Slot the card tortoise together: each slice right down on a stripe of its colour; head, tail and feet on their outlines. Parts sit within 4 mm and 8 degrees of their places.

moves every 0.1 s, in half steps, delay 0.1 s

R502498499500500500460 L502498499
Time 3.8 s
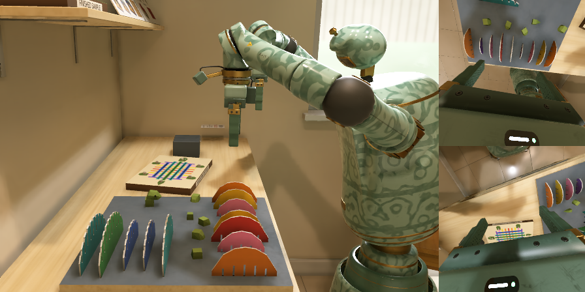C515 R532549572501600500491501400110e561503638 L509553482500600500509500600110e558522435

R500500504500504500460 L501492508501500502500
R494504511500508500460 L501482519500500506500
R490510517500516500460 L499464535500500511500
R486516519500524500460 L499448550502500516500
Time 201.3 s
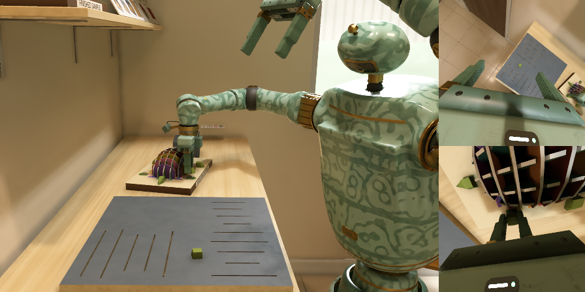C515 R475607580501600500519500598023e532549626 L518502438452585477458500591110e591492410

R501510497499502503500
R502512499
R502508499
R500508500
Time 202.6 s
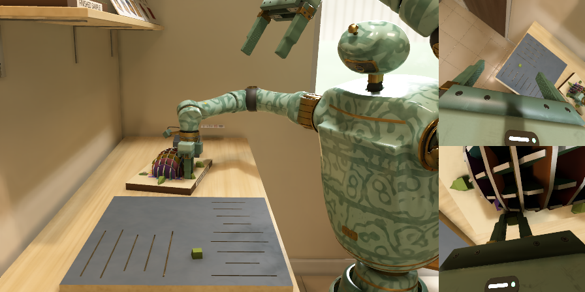C515 R475612580500600499520501598032e532549626 L518502438452585477458500591110e591492410

R502500499
R502490499
R502474499
R503464480500504500500
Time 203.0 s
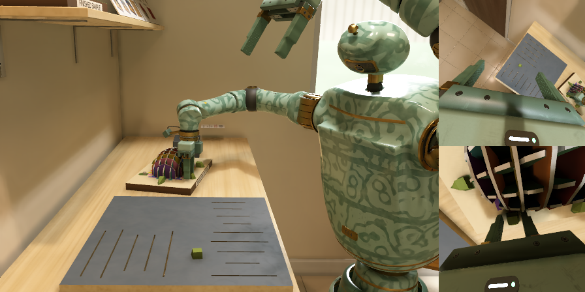C515 R475611579500600499520501598037e532549626 L518502438452585477458500591110e591492410

R506466446500510500500
R510476416500518500500e458482471
R511488403500526500500
R510494397500528500500
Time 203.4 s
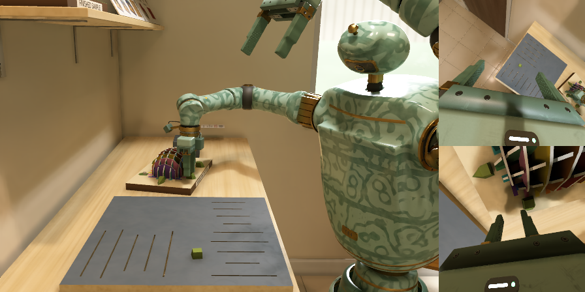C515 R477605566500600499530501596037e527547622 L518502438452585477458500591110e591492410

R513498393500528500500
R513498392500530500500
R511498394499530498500
R511496394497530499500
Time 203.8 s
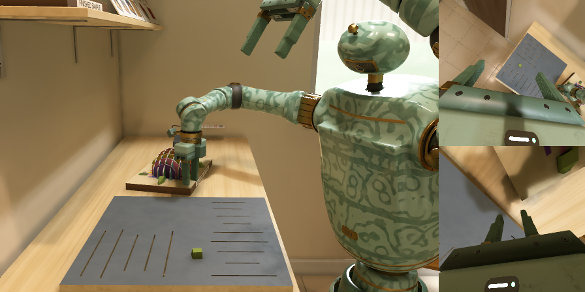C515 R479604543500600500550500587037e514545610 L518502438452585477458500591110e591492410

R511496394498530501500
R511496394498530501500e456494412
R511498394500530500500
R511498394500530500500
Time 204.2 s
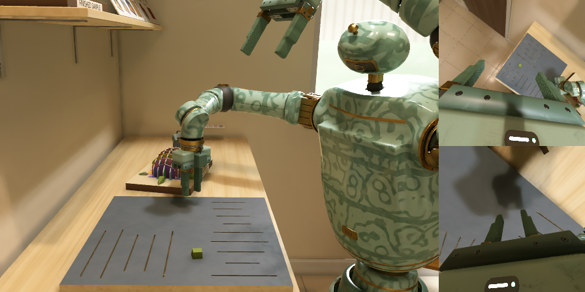C515 R482604519500600500568500573037e503544592 L518501438452585477458500591110e591492410

R511498394498530501500
R511496394498530501500
R511496394498530501500
R511496392498530501500
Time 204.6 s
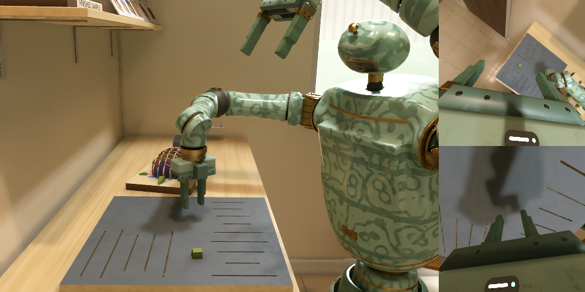C515 R484604496500600501583500556037e497545571 L518502438452585477458500591110e591492410

R510498395498528501500
R510498395498528501500
R510496395498530501500
R510498397498530501500
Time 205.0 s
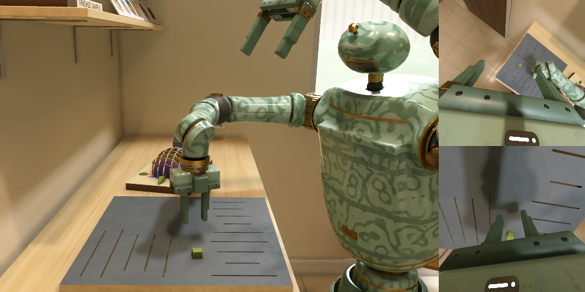C515 R487604473500600500593500536037e498546548 L518502438452585477458500591110e591492410

R508500402498528501500
R507508422498520501500
R504518451
R499518477499502503500
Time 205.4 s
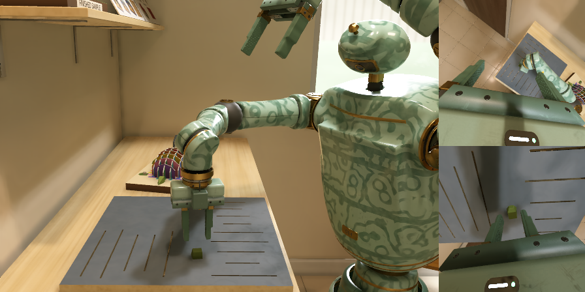C515 R490605453501600500598499519037e505547526 L518502437452585477458500591110e591492410

R497508493
R499502498
hold
hold
hold
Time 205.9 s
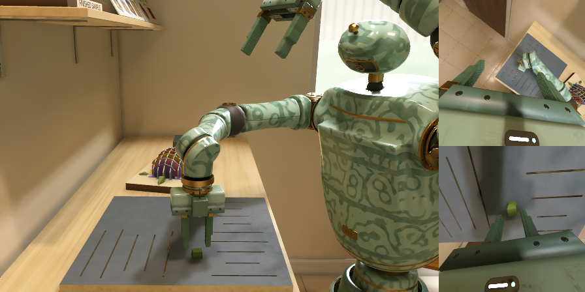C515 R489607451500600500598500519037e507549522 L518502437452585477458500591110e591492410

hold
R499498503
hold
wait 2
R502502499500504500500
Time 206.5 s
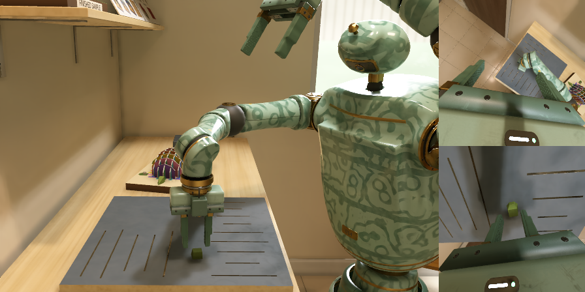C515 R489607452500600500598500519037e506549523 L518502437452585477458500591110e591492410

R504508500500508500500
R504516500500508500500
R504522500500508500500
R503524501
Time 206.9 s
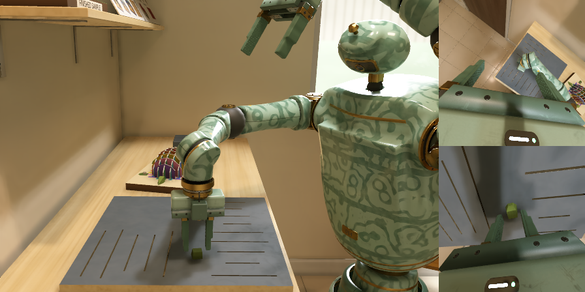C515 R490610452500600500599500514037e507550523 L518502437452585477458500591110e591492410

R503522501
R501514502
hold
R500498500
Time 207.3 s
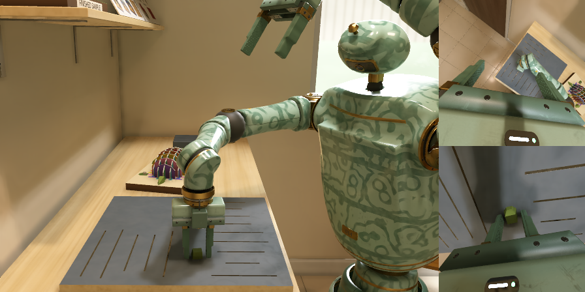C515 R490614452500600500599500513037e507553523 L518502437452585478458500591110e591492410

hold
R502498499500500500463
hold
hold
hold
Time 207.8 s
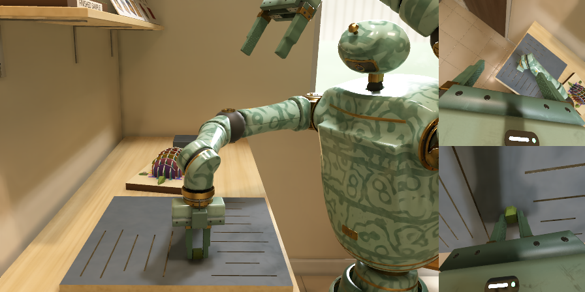C515 R490614451500600500599500513024e507553523 L518502437452585477458500591110e591492410

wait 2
R497484510
R492468523500498500500
R481468551500490500500
R473478578500482500500
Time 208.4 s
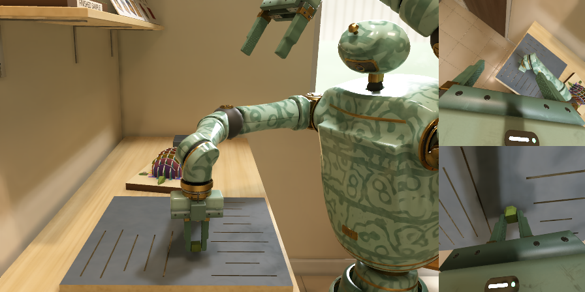C515 R488609455500600500599500514024e505551525 L518502437452585478458500591110e591492410

R465484596500476500500
R464488603502472499500
R463490606502472499500
R461490606502472499500
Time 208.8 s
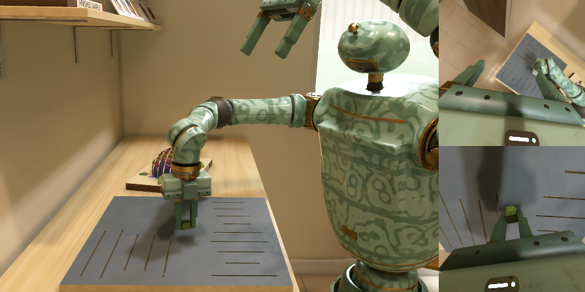C515 R480606475499600500595501532024e498548544 L518502438452585478458500591110e591492410

R461490606502470499500
R463490606502470499500
R463488606500472500500
R462488604500472500500
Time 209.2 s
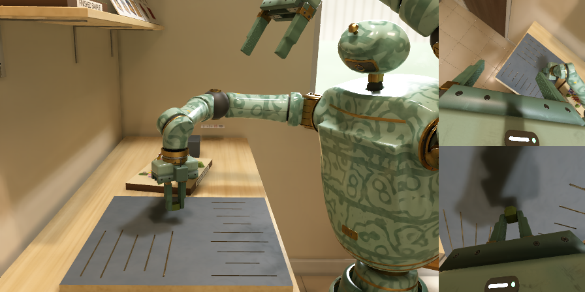C515 R471604498500600500585501552024e497545565 L518502437452585478458500591110e591492410

R462490604502472499500
R462490604502472499500
R462490604500472500500
R462488604500472500500
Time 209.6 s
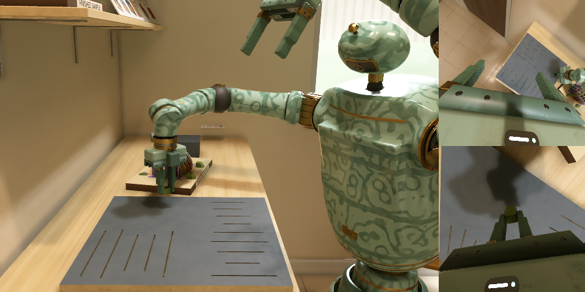C515 R463602521500600499572500569024e500543582 L518502437452585478458500591110e591492410

R462488604503472501500
R462488604503472501500
R462490604500472500500
R460490604500472500500
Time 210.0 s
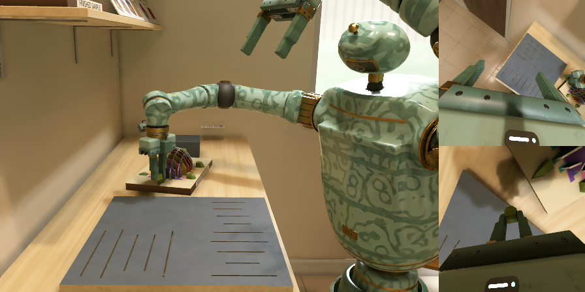C515 R454600544500600500556500583024e505542595 L518502437452585478458500591110e591492410

R462490604501470502500
R461490602501470502500
R462492604501472502500
R461500602503472501500
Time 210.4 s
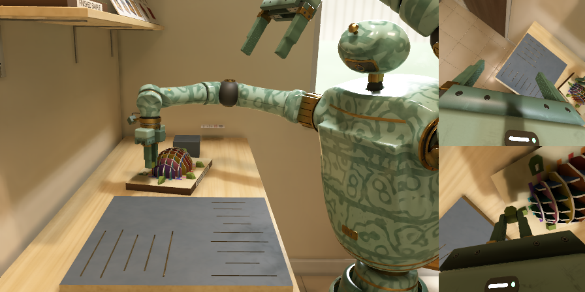C515 R445598567500600499536501593024e509541602 L518502438452585478458500591110e591492410

R464516594503476501500
R469532579501480502500
R480542551
R490540523
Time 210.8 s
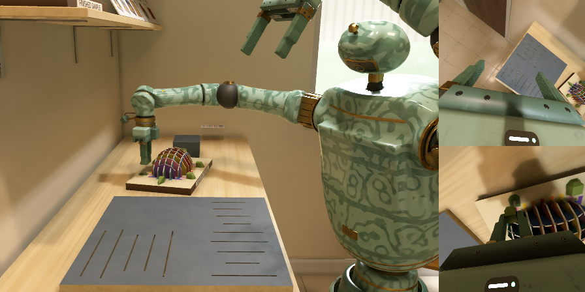C515 R438603586500600499521501598024e509543602 L518502438452585478458500591110e591492410

R496524506
R500506500
hold
hold
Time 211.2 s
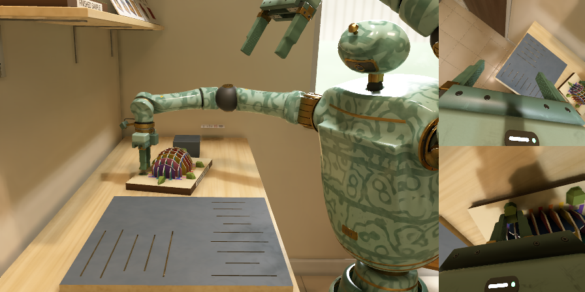C515 R437607587500600499520501598024e508545602 L518502438452585477458500591110e591492410

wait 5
R501504497502498499500
R499510498
R500512500
R500508500
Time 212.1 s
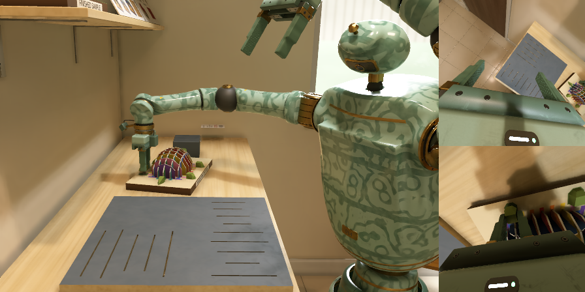C515 R437609587500600500520500598024e508546601 L518502438452585477458500591110e591492410

R502506499
R502506499
R500510500
R500514500
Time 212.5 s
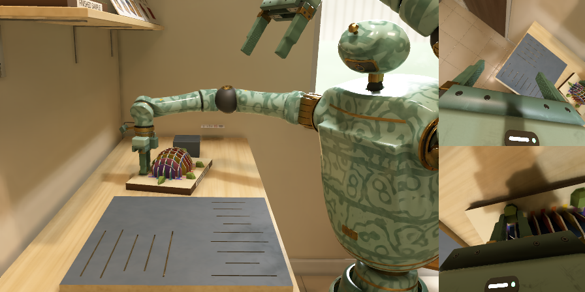C515 R437610587500600500520500598024e508546601 L518502438452585477458500591110e591492410

hold
hold
R502500499499498498513
hold
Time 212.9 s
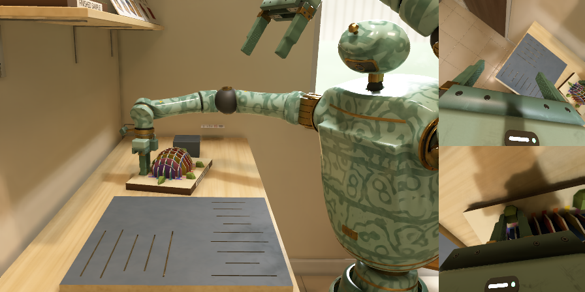C515 R437612587500600500519500598024e508547601 L518502438452585477458500591110e591492410

R500500500500500500500
hold
R503496501
R503482501
R503460501
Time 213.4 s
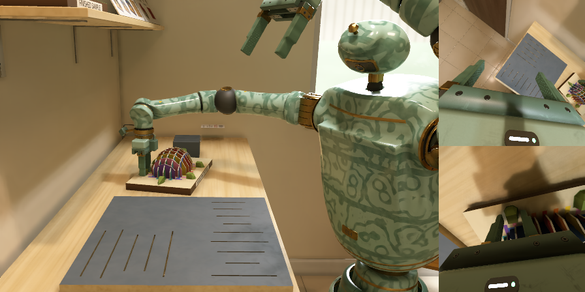C515 R437612587501600500519500598037e508547600 L518502438452585477458500591110e591492410

R506434498
R516416496
R536410492
R556410490
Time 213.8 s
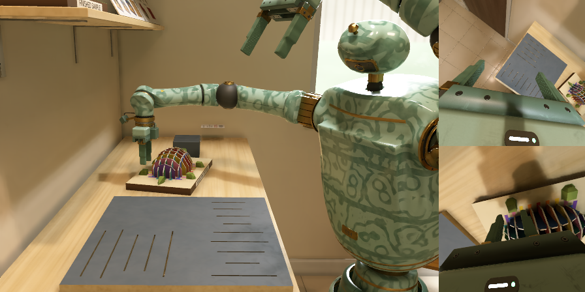C515 R438599586500600500519500598037e509542603 L518502438452585477458500591110e591492410

R568416488
R572420486
R572426486
R568434486
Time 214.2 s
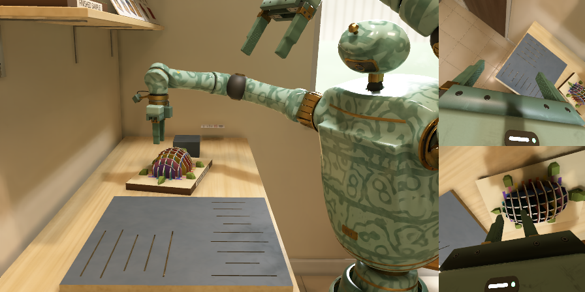C515 R451580584500600500519500598037e518536613 L518502438452585477458500591110e591492410

R554450489
R538468493
R520484496
R508494499
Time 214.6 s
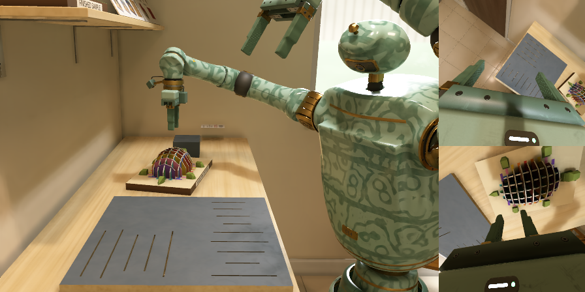C515 R463569582500600500519500598037e523535618 L518502438452585477458500591110e591492410

hold
hold
hold
hold
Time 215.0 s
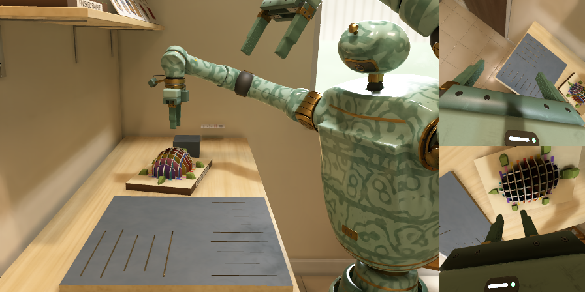C515 R464568582500600500519500598037e524535618 L518502438452585477458500591110e591492410

R500500500
hold
hold
hold
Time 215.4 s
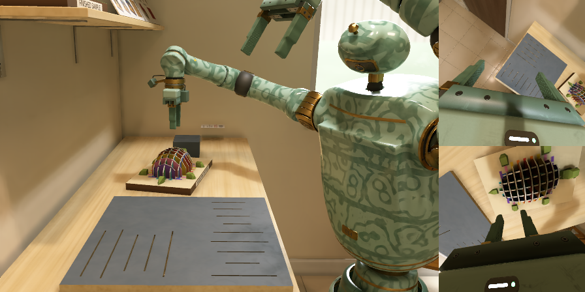C515 R463569582501600500519500598037e523534618 L518502438452585477458500591110e591492410

done
